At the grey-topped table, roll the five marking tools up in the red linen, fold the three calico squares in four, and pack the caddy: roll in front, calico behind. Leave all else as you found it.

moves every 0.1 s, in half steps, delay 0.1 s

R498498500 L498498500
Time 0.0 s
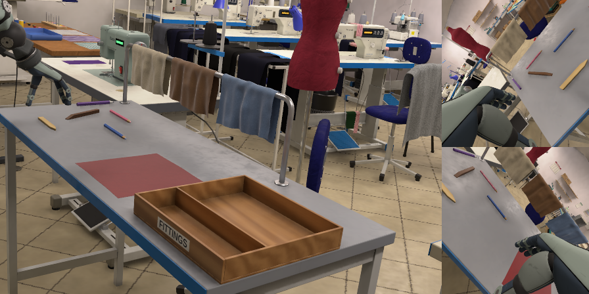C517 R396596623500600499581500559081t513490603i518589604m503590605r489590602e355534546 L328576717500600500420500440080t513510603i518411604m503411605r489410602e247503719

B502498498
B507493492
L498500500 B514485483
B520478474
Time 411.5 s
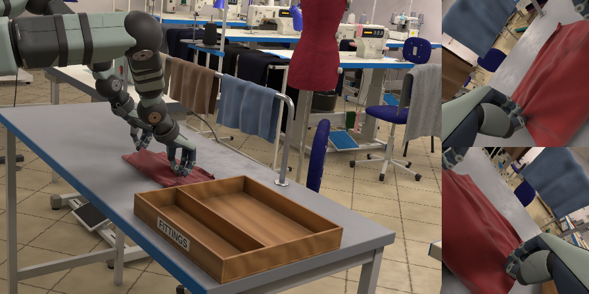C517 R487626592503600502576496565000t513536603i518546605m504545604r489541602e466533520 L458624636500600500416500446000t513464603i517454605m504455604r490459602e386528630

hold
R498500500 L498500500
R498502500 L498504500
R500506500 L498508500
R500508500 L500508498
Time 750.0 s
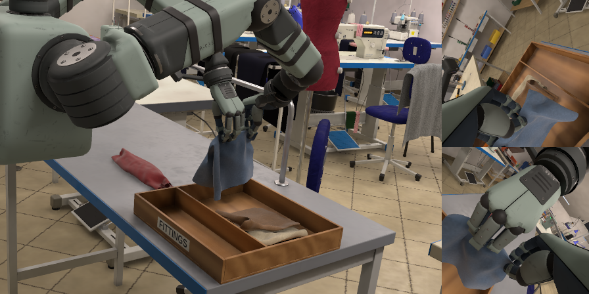C517 R526589564493599511441487580000t513535603i518548605m503548605r489543602e515511488 L512587555502598520440486579000t513465603i518453605m504452605r490458602e439497577

R481508514 L480508516502500502500
R483516510502500502500 L485516513
R491520505504500502500 L492522503504500502500
R498524498504500502500 L498526496504500502500
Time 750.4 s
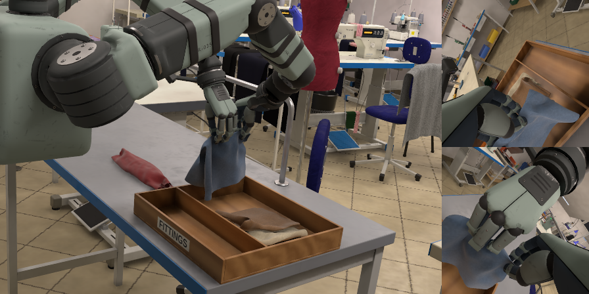C517 R523592567491599512442485580000t513535603i518548605m503548605r489543602e515514490 L509590558501598521440484579000t513465603i518453605m504452605r490458602e439498578

R505524488506500503500 L503524488506500503500
R510520483506500503500 L508520483506498503500
R512516477506500505500 L512516479506498505500
R514512475506500505500 L514512479506498505500
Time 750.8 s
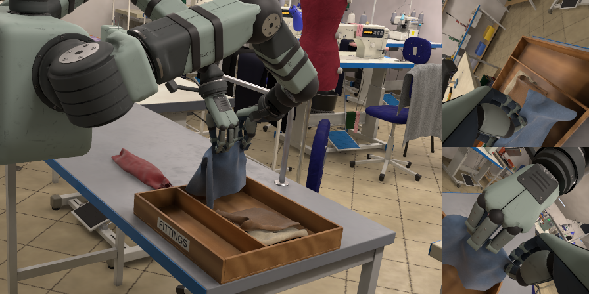C517 R525597564488598516442480579000t513535603i518548605m503548605r489543602e518517488 L511595556498597525440479577000t513465603i518453605m504452605r490458602e444500575

R514512477506500503500 L514510477
R512512477504500502500 L514512475504500502500
R512512479504500502500 L512512477506500503500
R512512477504500502500 L512512479506500503500
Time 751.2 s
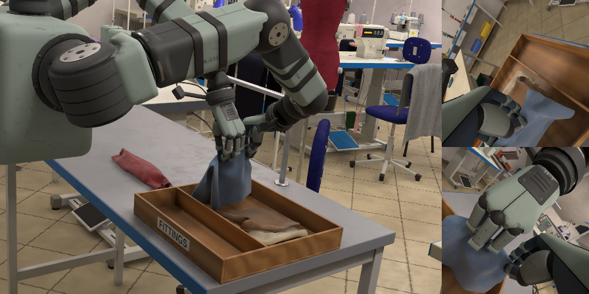C517 R528600560486597519443476578000t513535603i518548605m503548605r489543602e522520485 L515598551496596528440475576000t513465603i518453605m504452605r490458602e449501570

R512514477504500502500 L512514479504500502500
R512514479504500502500 L512516479502500502500
R512514481504500502500 L510516481504498502500
R512516481504500502500 L510514481
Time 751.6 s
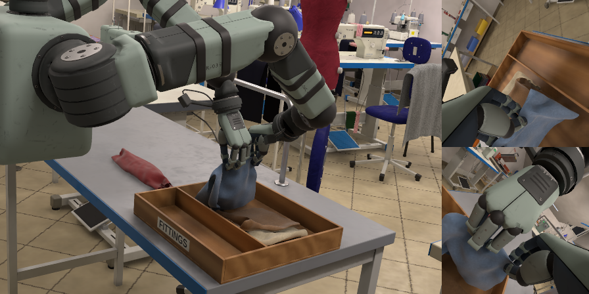C517 R531603555484596522443473578000t513535603i518548605m503548605r489543602e524523482 L518601547494595531440472575000t513465603i518453605m504452605r490458602e454504565

R512516479504500502500 L510514481504500502500
R512514479504500502500 L512514481504500502500
R512516481 L512516479
R510516481502500502500 L510518479502500502500
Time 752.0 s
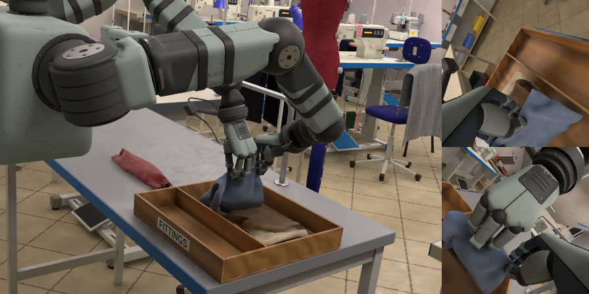C517 R534607551482595525444470577000t513535603i518548605m503548605r489543602e527528479 L521605543492594533441469574000t513465603i518453605m504452605r490458602e458507561

R510518481502500502500 L510518483
R510518483 L508518483502500500500
R508518485502500500500 L508518483502498500500
R510516483 L510518483
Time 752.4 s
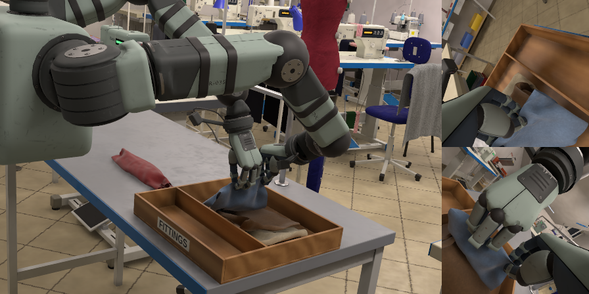C517 R537611547481595526444468577000t513535603i518548605m503548605r489543602e529532477 L523609539491593534441467574000t513465603i518453605m504452605r490458602e461511557

R510518481502500502500 L510518483502500500500
R510518483 L510518485
R508518483 L508518485502500502500
R508518483502500500500 L508518485
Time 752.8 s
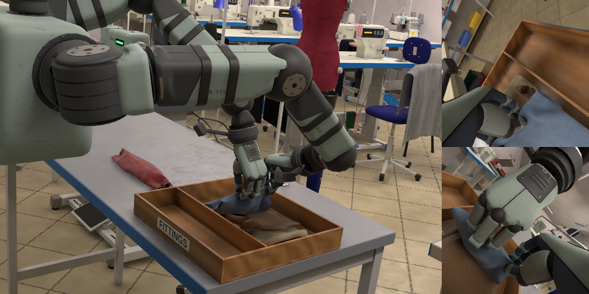C517 R540615544480594527445467576000t513535603i518548605m503548605r489543602e530537474 L526613535490593536441466573000t513465603i518453605m504452605r490458602e464515553

R508518483 L510518483e513532493
R510518485 L510518483e513534495
R507516487 L507516487e511528495
R505512488 L505512490e509522495
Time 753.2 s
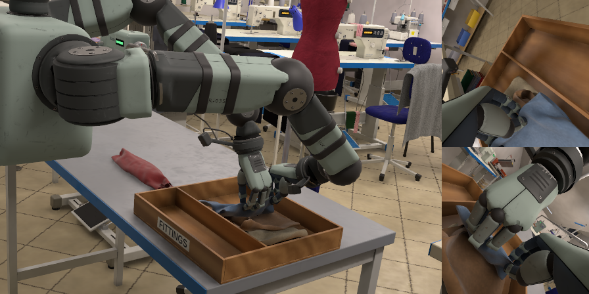C517 R542619540480594528445466576000t513535603i518548605m503548605r489543602e531542472 L529617532490593536441465573000t513465603i518453605m504452605r490458602e467521552

R503508492 L503510492e506520497
R501504494 L501506494e504514496
L498502496e504510496
hold
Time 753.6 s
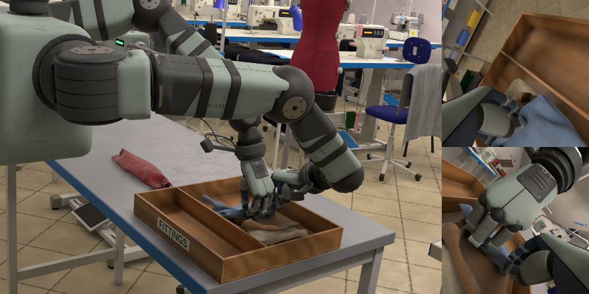C517 R543621539480594528445466576000t513535603i518548605m503548605r489543602e532544471 L530619531490593536441465573000t513465603i518453605m504452605r490458602e468523551

hold
hold
R496498500
hold
R494498501 L496498502
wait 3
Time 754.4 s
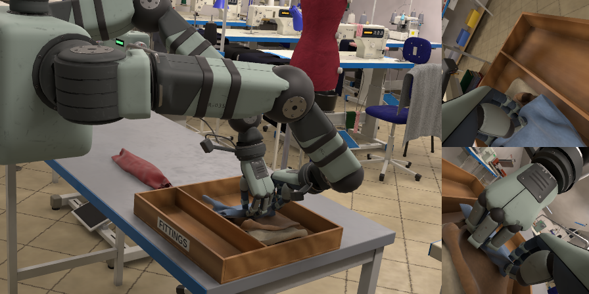C517 R543621539480594528445466576000t513535603i518548605m503548605r489543602e531544471 L529619531490593536441465573000t513465603i518453605m504452605r490458602e468523551

R500500496496500498500 L498502498498500498500
R503504494494500495500 L501504494496500496500i499507498
R501504494493500493500t500504499i500496499r500501500 L503502494493502493500t500495498i499505498m500502499r500498500
R498500496489500493500t500498500i500500499m501501500r500505500 L503500494489502491500t500501500i499501499m499500500r500495500
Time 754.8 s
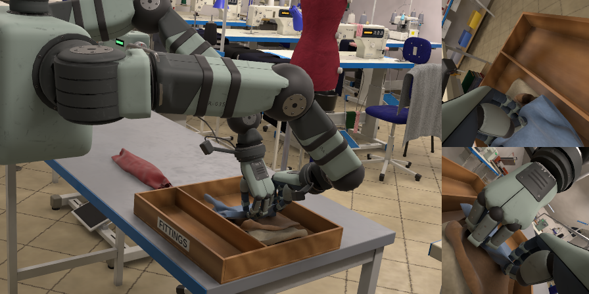C517 R544622538483595524444470577000t513535603i518548605m503548605r489543602e531542472 L530620529493594533441469574000t513465604i518453605m504453605r490458602e468524552

R498496498489500493500t499492501i500504500m500504500r500508500 L498498496489500491500t499508501i500496500m500496501r500493499
R498496498489500491500t499493501i500503500m500502500r500506500 L498496498489502491500t499506501i500498500m500498500r500494500
R498496496489500491500t499491501i500506501m500505501r500507500 L500494498489502493500t500508501i500494501m500495501r500492500
R498492496489500491500t500496501i500503501m500502501r500503500 L498494496487502493500t500502500i500498500m500499500r500496500
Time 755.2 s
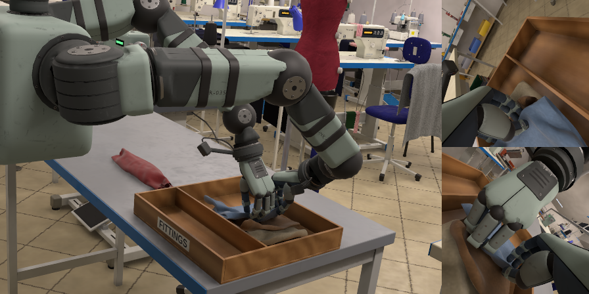C517 R545622537488598516442480579011t512528604i518551605m503551605r489551602e530536476 L531619529499597525440479577009t512471604i518450605m503450605r490451602e466524557

R498488496487500491500t500495500i500505500m500505500r500506500 L500490496487502491500t500504500i500495500m500496500r500495500
R496484498485500490500t500499500i500501500m500501500r500502500 L500484498487502489500t500501500i500499500m500499500r500499500
R496478500487500491500t500496500i500504500m500504500r500505500e489466511 L498478500487502489500t500504500i500496500m500496500r500496500
R496474502489500491500t500499500i500501500m500501500r500501500 L496472502489502491500t500502500i500499500m500499500r500499500
